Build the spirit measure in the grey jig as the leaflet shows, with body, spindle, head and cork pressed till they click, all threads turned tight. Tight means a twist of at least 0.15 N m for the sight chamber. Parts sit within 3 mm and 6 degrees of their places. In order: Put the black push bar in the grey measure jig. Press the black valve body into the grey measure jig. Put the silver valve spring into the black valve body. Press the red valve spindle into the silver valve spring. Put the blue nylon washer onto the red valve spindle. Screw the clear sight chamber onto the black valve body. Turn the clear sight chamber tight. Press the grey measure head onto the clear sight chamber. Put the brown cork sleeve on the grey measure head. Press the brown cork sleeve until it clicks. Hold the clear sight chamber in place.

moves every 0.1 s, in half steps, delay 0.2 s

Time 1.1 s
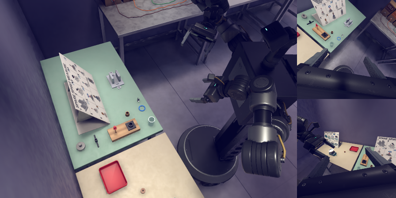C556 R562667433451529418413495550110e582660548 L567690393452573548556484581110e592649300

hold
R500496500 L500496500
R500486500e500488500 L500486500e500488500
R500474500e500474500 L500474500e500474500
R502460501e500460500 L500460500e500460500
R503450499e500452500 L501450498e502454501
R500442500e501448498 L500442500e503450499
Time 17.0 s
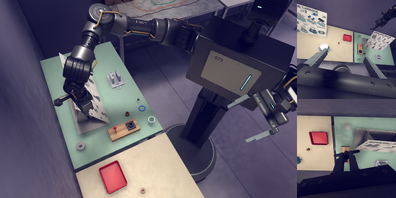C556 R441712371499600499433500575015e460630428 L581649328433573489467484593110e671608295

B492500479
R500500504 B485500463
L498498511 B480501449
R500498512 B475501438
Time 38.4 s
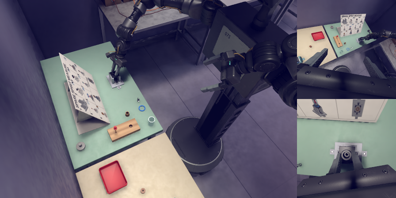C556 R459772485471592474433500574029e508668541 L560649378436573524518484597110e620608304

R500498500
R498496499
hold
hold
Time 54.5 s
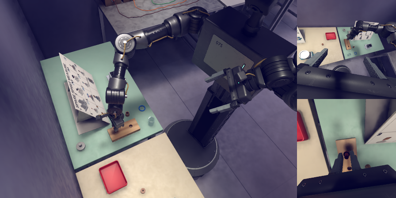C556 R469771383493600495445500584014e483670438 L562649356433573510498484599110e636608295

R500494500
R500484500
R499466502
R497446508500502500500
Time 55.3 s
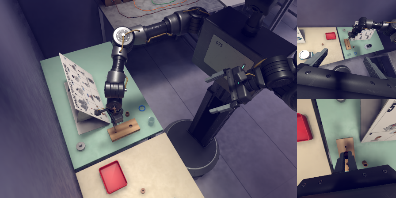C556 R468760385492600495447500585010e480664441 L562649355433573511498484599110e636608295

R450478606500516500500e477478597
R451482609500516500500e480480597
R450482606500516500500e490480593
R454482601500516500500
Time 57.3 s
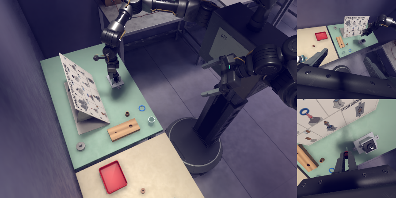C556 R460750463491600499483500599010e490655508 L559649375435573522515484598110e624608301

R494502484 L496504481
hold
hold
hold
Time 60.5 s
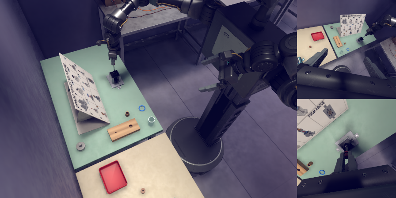C556 R459750486494600499495501600010e501655528 L559649378436573524518484597110e619608304

R500530500
R500524500
R500518500
hold
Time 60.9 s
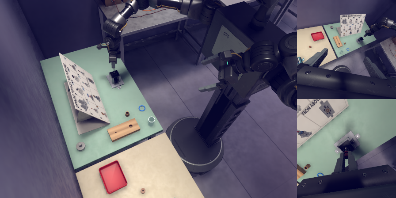C556 R458757486494600499495501600010e500659526 L559649378436573524518484597110e619608304

R500502500
hold
hold
R501510498
R500522500
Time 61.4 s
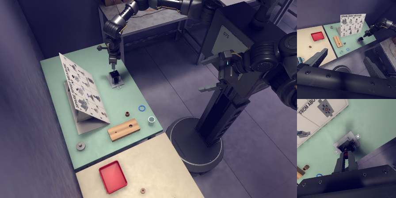C556 R458759486494600499495501600010e500661526 L559649378436573524518484597110e619608304

R500532500
R500534500
R500530500e496510488
R502526501e498508492
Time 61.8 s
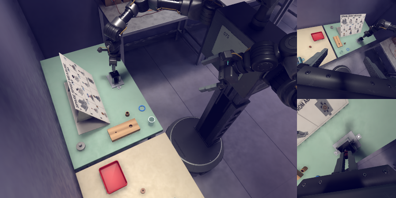C556 R458763486494600499495501600010e500663525 L559649378436573524518484597110e619608304

R502522501
R502528501
R501530503
hold
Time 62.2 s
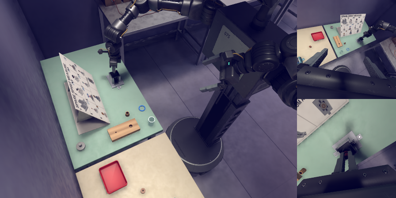C556 R459765486493600499495501600010e500664523 L560649378436573524519484597110e619608303

hold
R501518503
R501510503501500498518
R501508503
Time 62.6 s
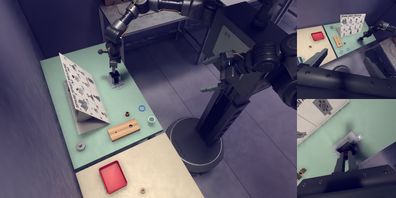C556 R458766485493600499495501600010e500664523 L560649378436573524518484597110e619608303

hold
hold
hold
hold
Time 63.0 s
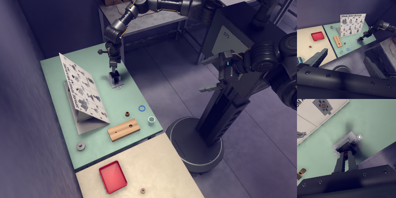C556 R458766485493600499495500600010e500664523 L559649378436573524518484597110e619608304

R501506503
hold
hold
hold
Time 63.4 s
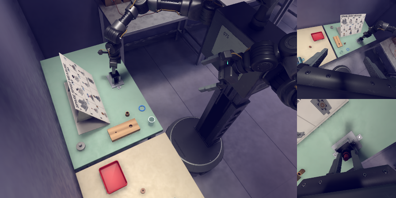C556 R458767486493600499495500600028e500665523 L558649378436573524518484597110e619608304

hold
hold
hold
R500486500
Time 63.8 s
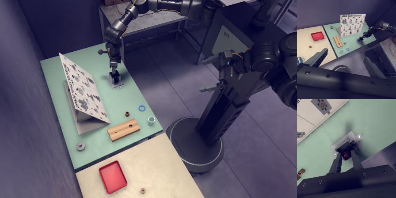C556 R459766486493600499495500600028e500664523 L559649378436573524518484597110e619608304

R501470498500500500537
R507450493500498500500
R516442482500494500500
R532456461499486502500
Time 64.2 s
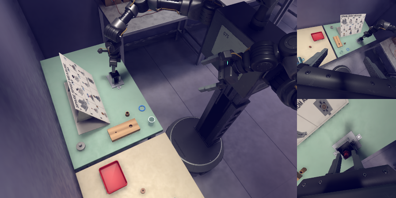C556 R459763486493600499495500600038e500663524 L558649378436573524518484597110e619608303

R548482441500478504500
R561506425500474504500
R567516415500472504500
R569520411500470504500e488508456
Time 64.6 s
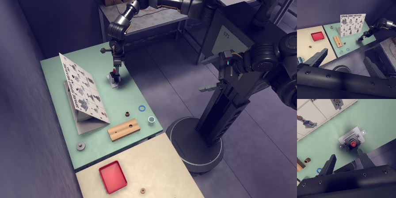C556 R466756477491600498484500599065e500658525 L559649378436573524518484597110e619608303

R572522411498468503500e486508448
R571522413498468503500
R571524413497470505500
R571520413497470505500
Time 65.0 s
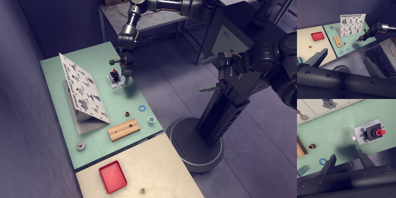C556 R480760460489599495464500593065e498660517 L559649378436573524518484597110e619607303

R570522414497470505500
R572522411497470505500
R569524416497472505500
R558534428498474503500e503526426
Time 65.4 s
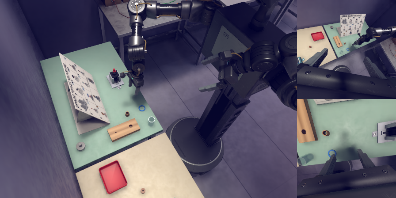C556 R494764443487599491445500584065e496665504 L559649378436573524518484597110e619608304

R544544447499480502500
R524544470
R510536488497496501500
R502520497
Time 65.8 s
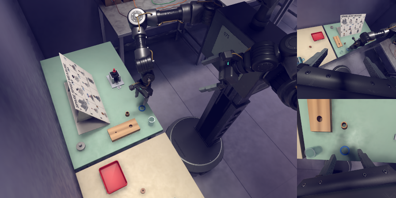C556 R505772430486598488433500574065e496670489 L559649378436573524518484597110e619608304

hold
R500500500500500500500
R500498500
hold
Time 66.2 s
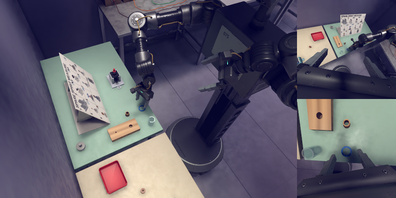C556 R505775429486598487432500573065e497674487 L558649378436573524518484597110e619608304

hold
R502512501
R503524499
R506544499
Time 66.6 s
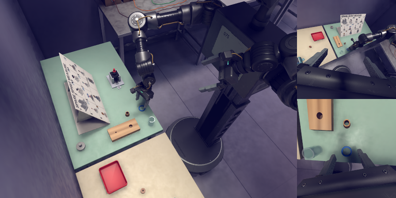C556 R505775429486598487432500573065e497674487 L559649378436573524518484597110e619608304

R504554498
R504556498
R501548498
R500532500
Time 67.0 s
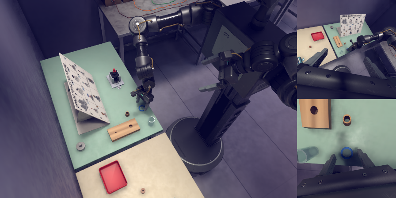C556 R506784428486598487432500573065e498680486 L559649378436573524518484597110e619608304

R499518502
R502508501
hold
R500500500
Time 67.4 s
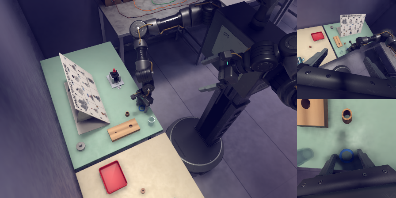C556 R506790428486598487432500573065e500685485 L559649378436573524518484597110e619608304

hold
hold
R500500500500500500494
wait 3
R500500500500500500494
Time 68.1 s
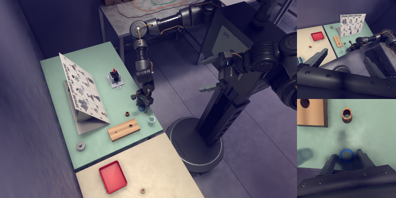C556 R506790428486598487432500573065e500685485 L559649378436573524518484597110e619608304

hold
R500500500500500500494
hold
R500500500500500500494
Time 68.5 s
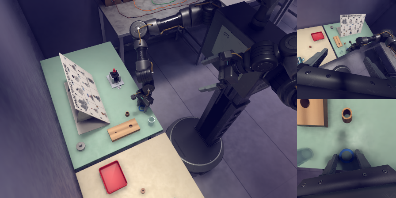C556 R506790428486598487432500573053e500685485 L559649378436573524518484597110e619608304

hold
R500500500500500500494
hold
R500492500
R498478503
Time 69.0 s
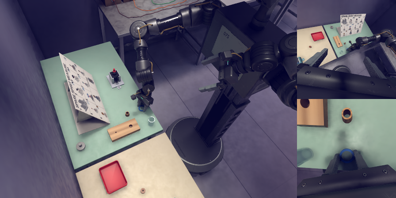C556 R506790428486598487432500573044e500685485 L559649378436573524518484597110e619608304

R490460512500504500500
R477444528500508500500
R461436546500512500500e485446550
R449438564500516500500e486442565
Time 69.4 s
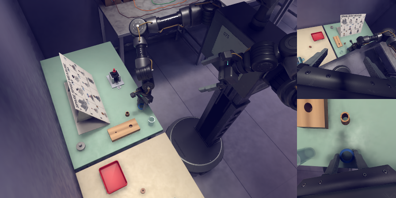C556 R505785430486598487433500574044e499682487 L559649378436573524518484597110e619608304

R439442575500520500500
R434444579500520500500
R434444579501520498500
R433444581501520498500
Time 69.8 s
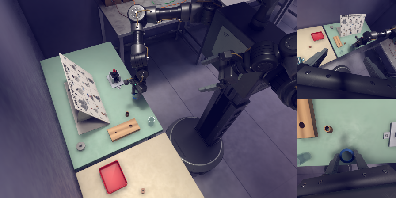C556 R494773442484598489442500582044e496672499 L559649378436573524518484597110e619608304

R434444579500522500500
R433444581502522501500
R433448581502520501500e515460562
R431454581500522500500e516464556
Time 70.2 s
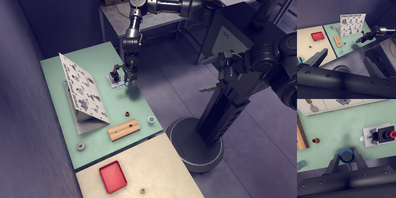C556 R481761458483598491454500589044e498663516 L559649378436573524518484597110e619608304

R430466583500522500500
R431482584500522500500
R436500577500520500500
R448518562500516500500
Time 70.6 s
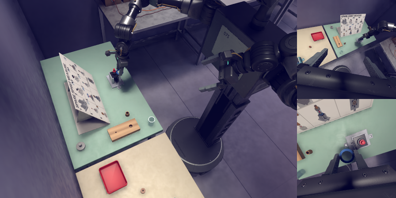C556 R467753474482598494468500595044e501657527 L559649378436573524518484597110e619608303

R468528539502510501500
R485528519
R495520504
hold
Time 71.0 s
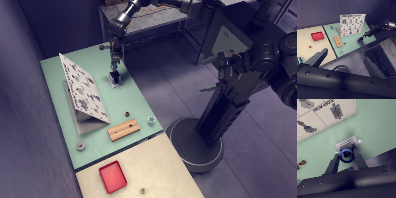C556 R458757485482598496477500597044e502658532 L558649378436573524518484597110e619608303

hold
hold
hold
R501504498
R501510498
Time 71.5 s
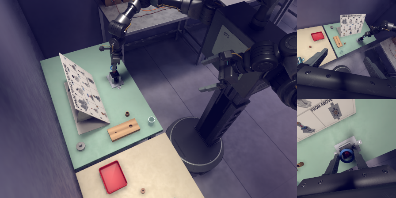C556 R458759486481598496477500597044e502660531 L559649378436573524518484597110e619608303

R503522499
R503532499
R501540498499500502500
R500542500
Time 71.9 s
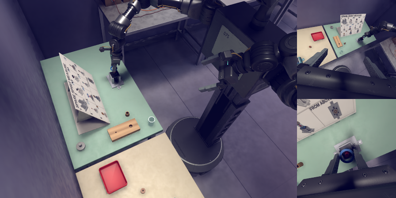C556 R458761485481598496477500597044e502661531 L559649378436573524518484597110e619608303

R500538500
R500532500
R500526500
R500518500
